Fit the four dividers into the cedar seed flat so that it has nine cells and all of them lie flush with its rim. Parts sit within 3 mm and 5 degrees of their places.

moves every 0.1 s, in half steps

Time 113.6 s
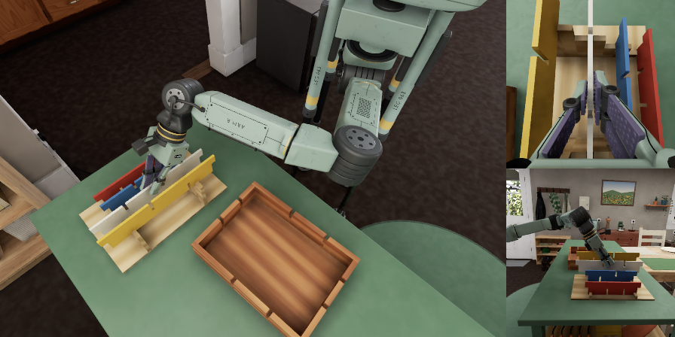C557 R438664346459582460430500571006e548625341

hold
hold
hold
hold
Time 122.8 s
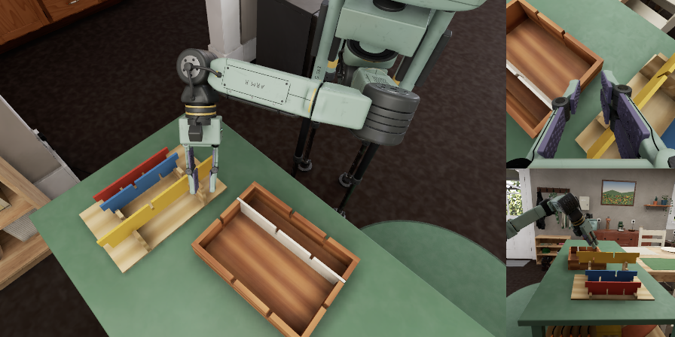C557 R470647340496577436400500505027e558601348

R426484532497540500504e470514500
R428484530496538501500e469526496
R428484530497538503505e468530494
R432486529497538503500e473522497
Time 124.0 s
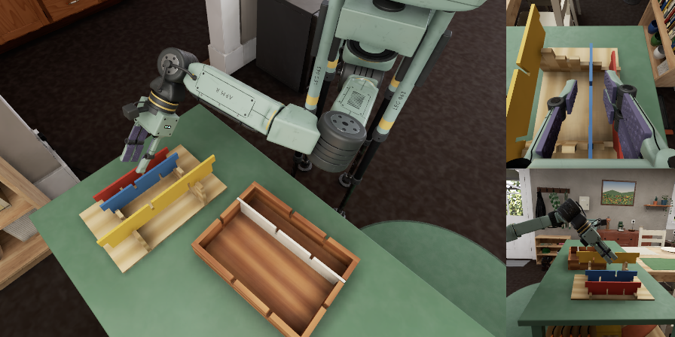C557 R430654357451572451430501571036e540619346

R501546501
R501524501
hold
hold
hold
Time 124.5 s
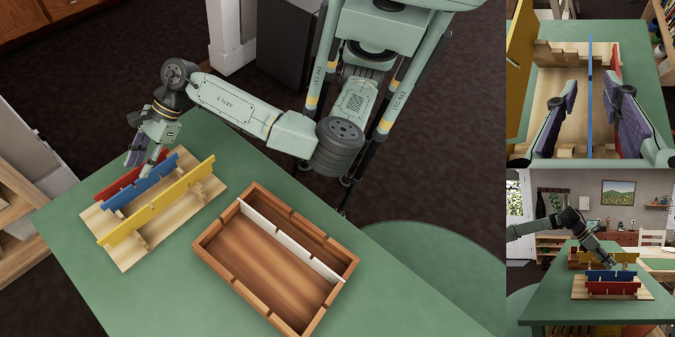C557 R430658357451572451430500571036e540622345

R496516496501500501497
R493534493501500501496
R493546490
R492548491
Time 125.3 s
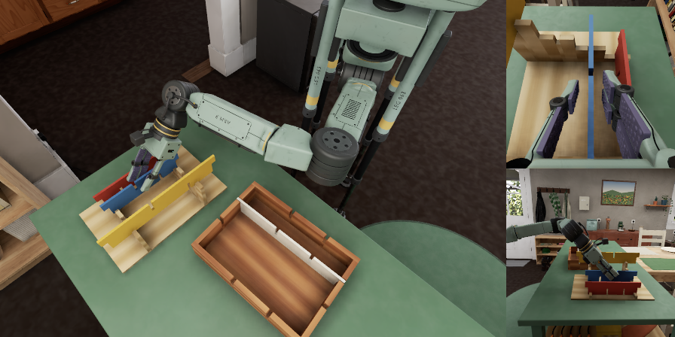C557 R428671355450572452430499571032e539629344

R500500500
R500500500500500500469
hold
hold
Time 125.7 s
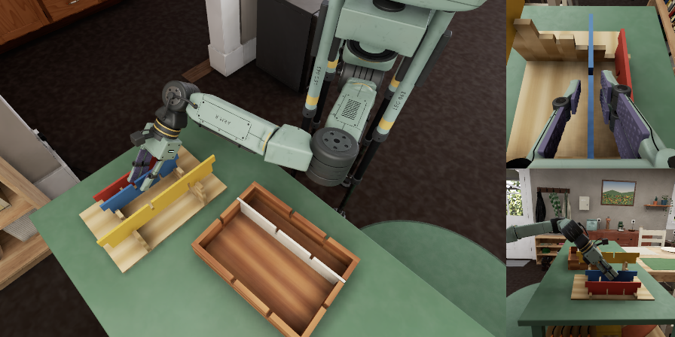C557 R428671355450572452430499571023e539629344

hold
hold
hold
hold
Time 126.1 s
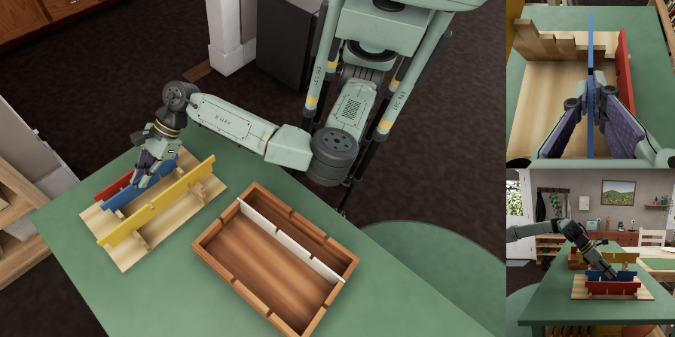C557 R428671355450572452430499571006e539629344

hold
hold
hold
R500478500
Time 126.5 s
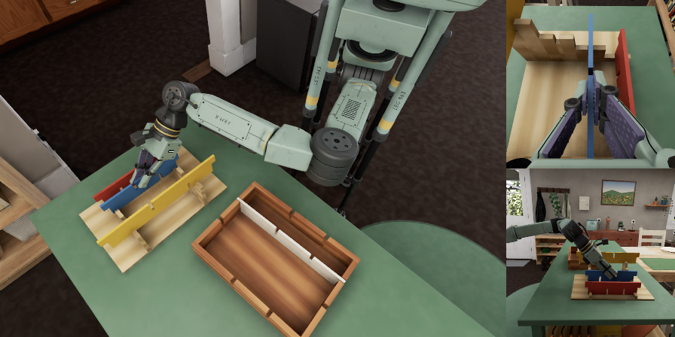C557 R428671355451572452430500571005e539629344

R500452500
R500426500
R501410499
R510404493
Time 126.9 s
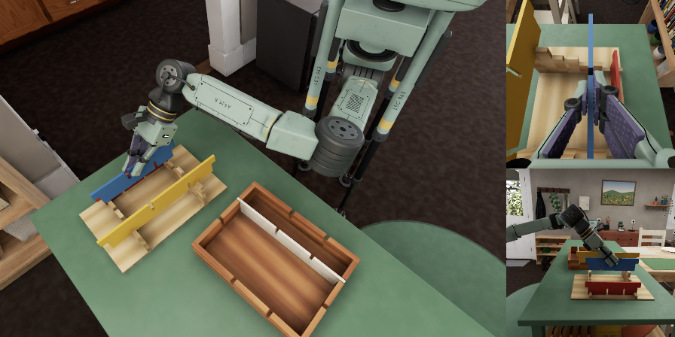C557 R428654354450572452430499571005e540622345

R525404486
R551420470499498501500
R574446457
R588478448500498500500
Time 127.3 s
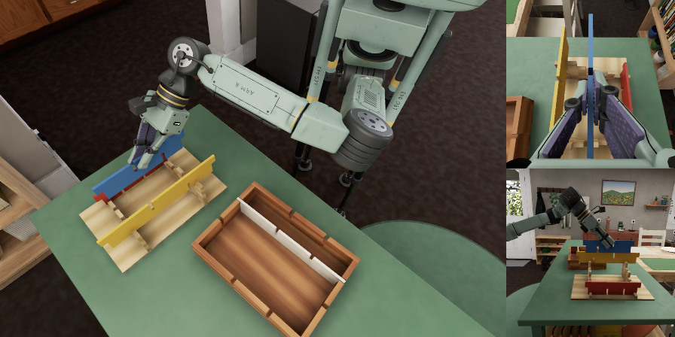C557 R438640349450571451429499571005e550615344

R594500443501496499500
R595510444
R596514443
R595512444499498499500
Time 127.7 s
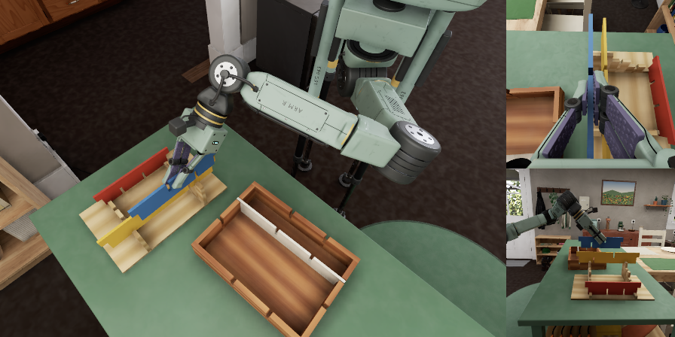C557 R461641335451572450428499570005e572618339

R596512443500496500500
R595512444501496499500
R595512444
R593510445500498500500
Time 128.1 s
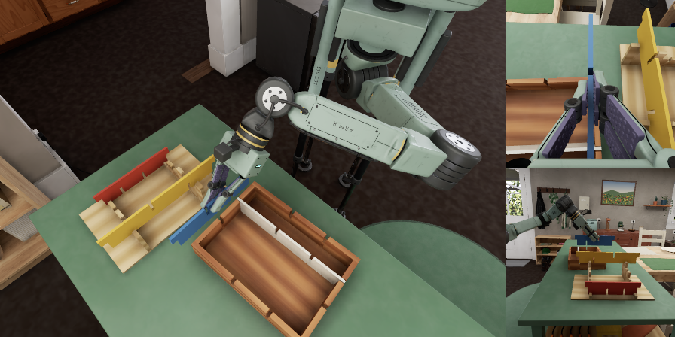C557 R482643323452572449427499568005e594624339

R593510445500496500500e590542516
R593510445e584540521
R595512444
R596510446500498500500
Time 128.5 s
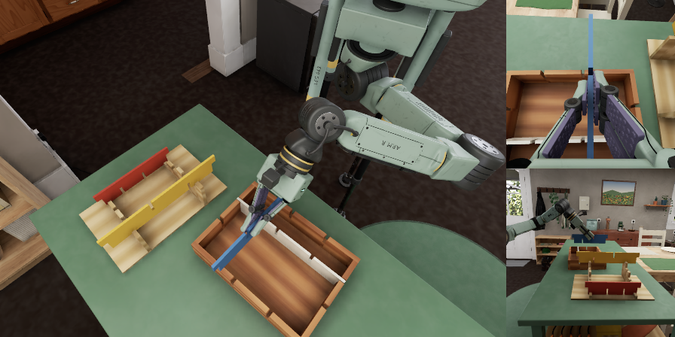C557 R503645311453572449426499567005e614633344

R593512445
R593518445500496500500
R588528448
R567544461
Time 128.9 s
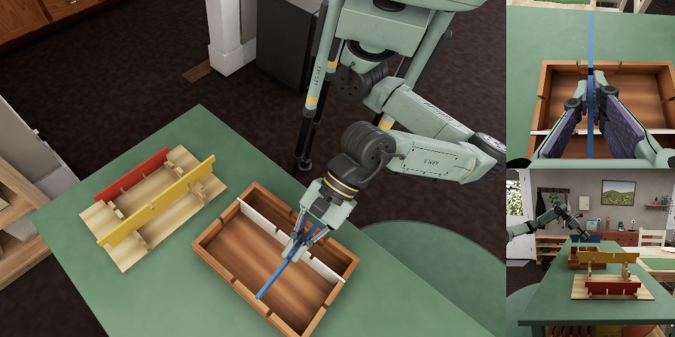C557 R520649301454572448425499566005e629642352

R544554474
R521552487500498497500
R507540496
R500522500
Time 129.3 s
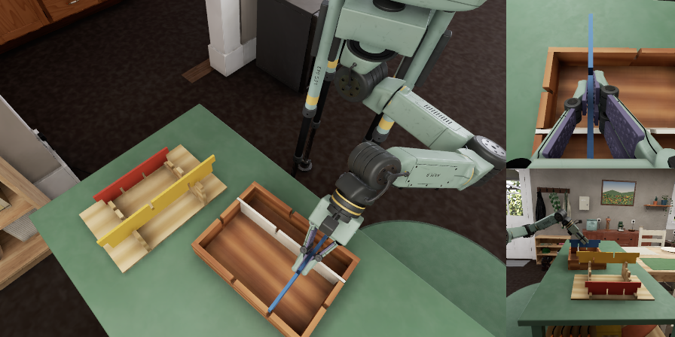C557 R526660297455572448424500565005e634649355

hold
hold
hold
R501510501
R501522501
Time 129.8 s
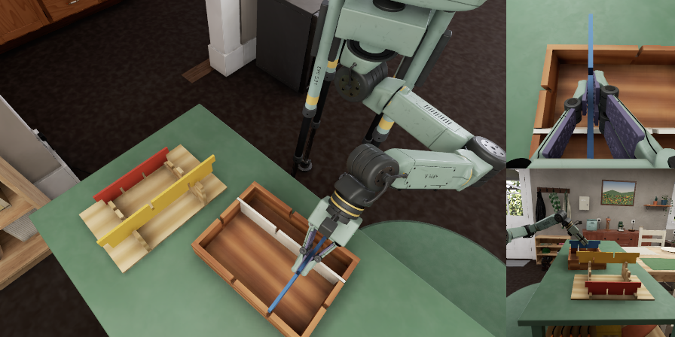C557 R526662297455572448424500565005e634650356

R500528500
R500526500
R501524501
R501522501
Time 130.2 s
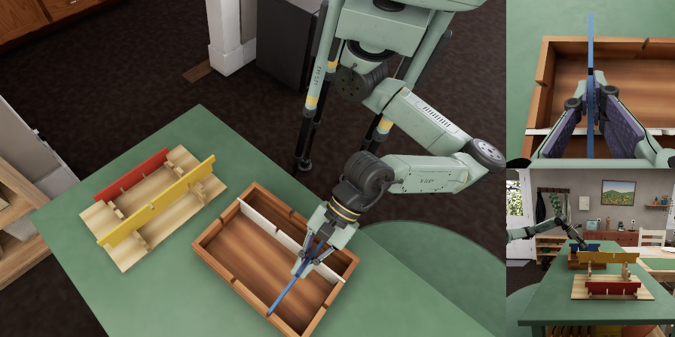C557 R526667297455572448424500565005e635654357

R500514500
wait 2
R500500500
R500504500
R500508500
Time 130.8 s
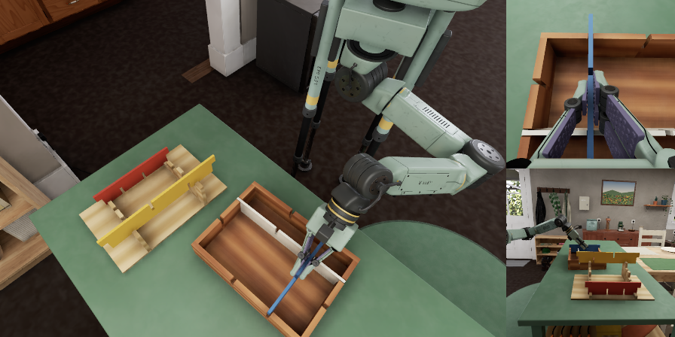C557 R526669297455572448424500565005e635655357

R500508500
R500512500
R500516500
R500518500
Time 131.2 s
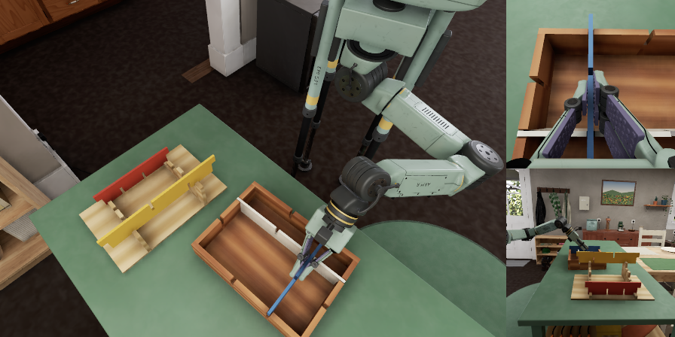C557 R526672297455572448424500565005e635656357

R500518500
R500518500
R500518500
R501516501
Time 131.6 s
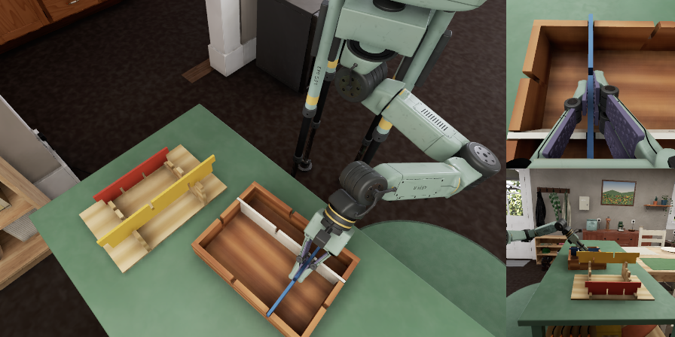C557 R526676297455572448424500565005e635659358

R500514500
R500510500
R500506500
hold
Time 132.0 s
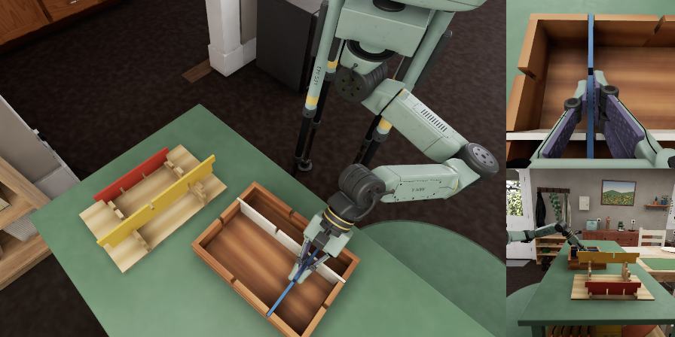C557 R526678297455572448424500565005e635660359

R500502500
hold
hold
R500502500500500500514
hold
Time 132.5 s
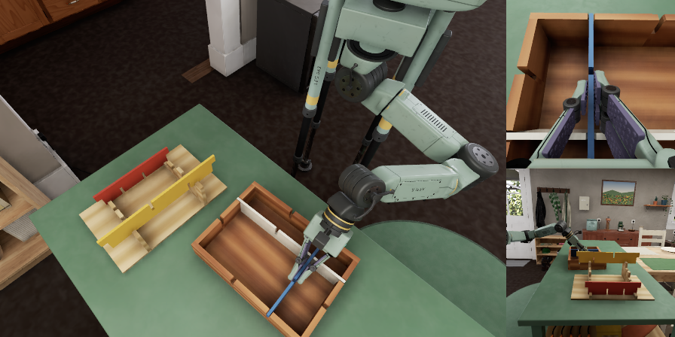C557 R526678297455572448424500565010e636661359

hold
hold
hold
hold
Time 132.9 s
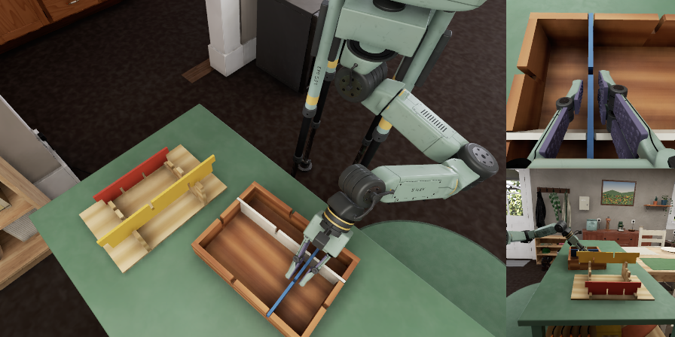C557 R526678297455572448424500565020e636661359

hold
hold
hold
hold
R500478500
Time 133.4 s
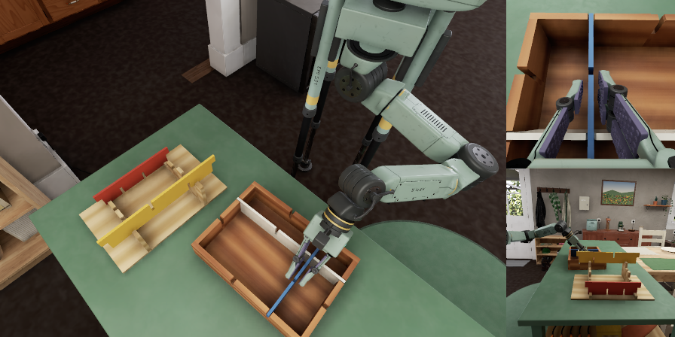C557 R526678297455572448424500565020e636661359

R499452501
R491430505
R478422512500502500503
R449432527
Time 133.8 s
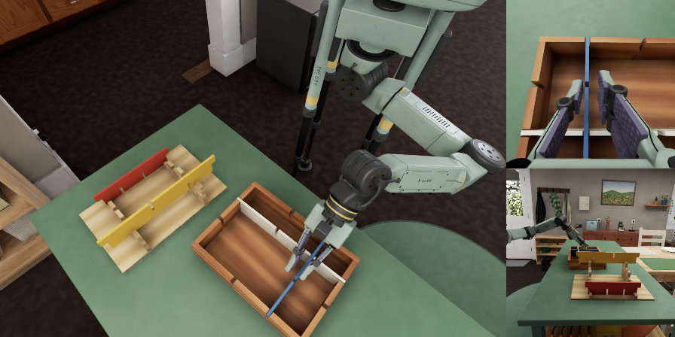C557 R524665299454572448424500566020e633652355

R424446541499502501505
R410466549497502503500
R407476552497502503500
R405482553499502501500
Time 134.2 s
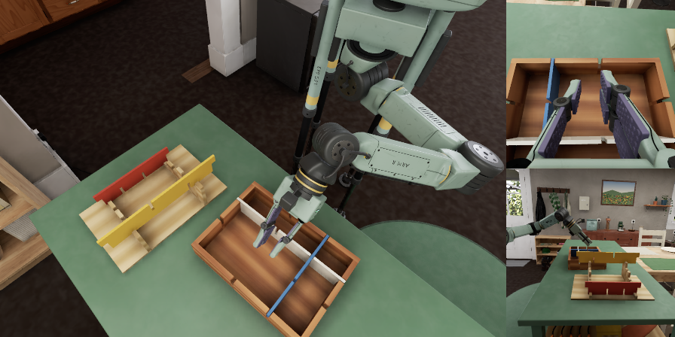C557 R506656309453571447425500567025e620643346

R402482553499504501504
R405482550497504503500
R405480553
R405480553497504503500
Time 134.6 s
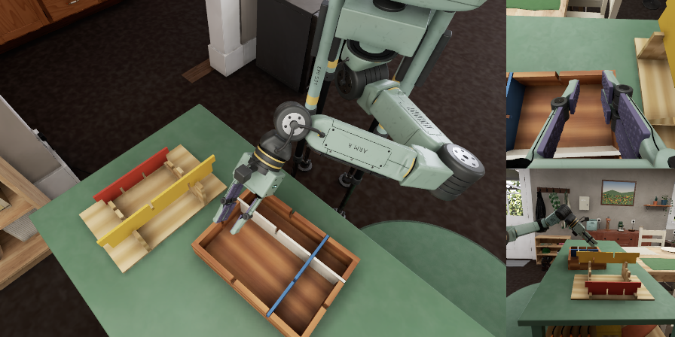C557 R485652320451570448427500568029e601635339

R404482552497504503504
R405482553
R407480552499502501500
R415482547497504503500
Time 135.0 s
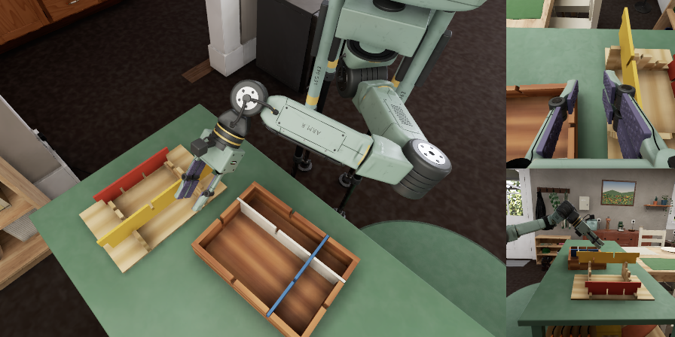C557 R464648332449568447428500569033e579628336

R426486540
R445490531
R461492522499502501500
R480496510
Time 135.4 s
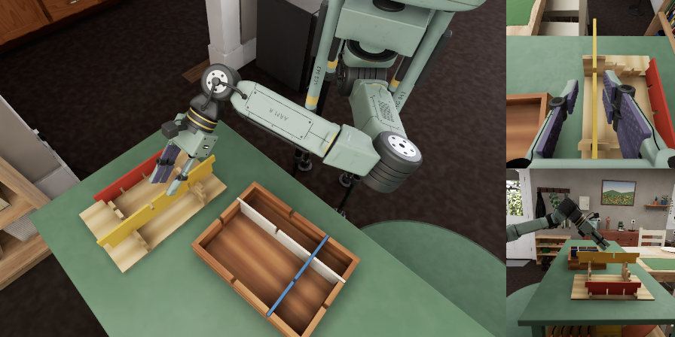C557 R451645339448567447429500571033e565624338

R493498504
hold
hold
R499518496
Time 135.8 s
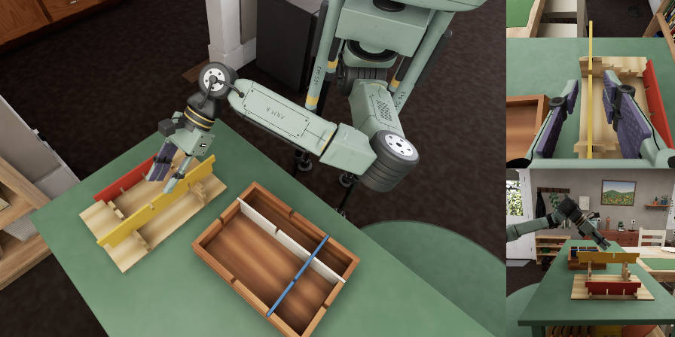C557 R450645339447567447429500571033e564624338

R495536491
R491548490
R492548491500500500497
R493544493
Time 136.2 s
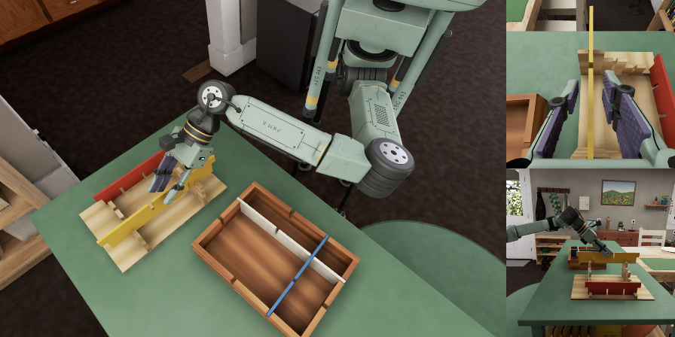C557 R449654337448567447429500571032e564629337

R496532496
R499518499
hold
hold
R500498500500500500470
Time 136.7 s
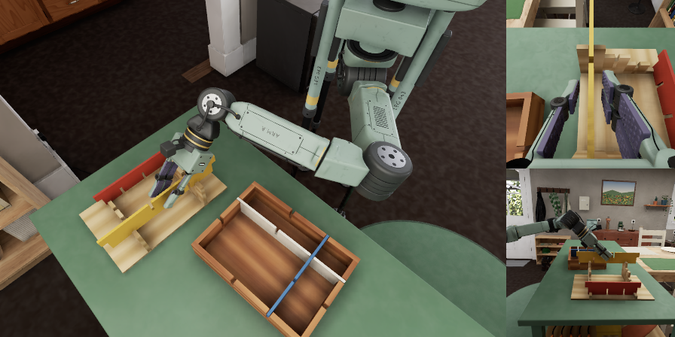C557 R448659337448567447429500571030e564631336

hold
hold
hold
hold
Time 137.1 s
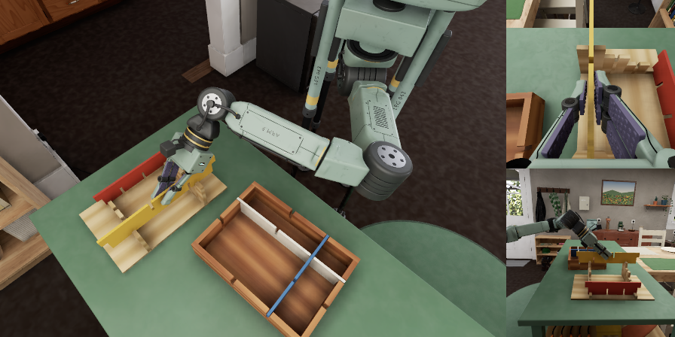C557 R448658337448567447429500571006e564631336

hold
hold
hold
hold
